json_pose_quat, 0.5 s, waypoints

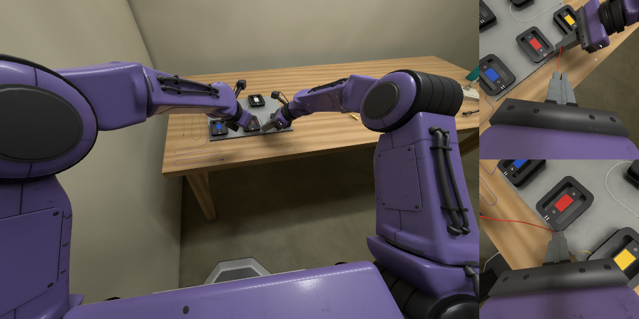R 669 -192 44, 31 54 -78, 86 -50 -1, 0. L 589 -101 136, 40 -49 -77, -73 -68 5, 3. Camera 125 -8 537, 61 -8 -79, -12 -99 0
{"right": {"position": [0.669, -0.192, 0.044], "rotation": [0.169, -0.820, -0.468, -0.284], "gripper": 0.000}, "left": {"position": [0.589, -0.101, 0.136], "rotation": [0.155, 0.867, -0.367, 0.297], "gripper": 0.003}}

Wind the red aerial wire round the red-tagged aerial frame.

{"right": {"position": [0.668, -0.195, 0.044], "rotation": [0.166, -0.821, -0.469, -0.281]}, "left": {"position": [0.586, -0.103, 0.139], "rotation": [0.155, 0.868, -0.367, 0.297], "gripper": 0.000}}
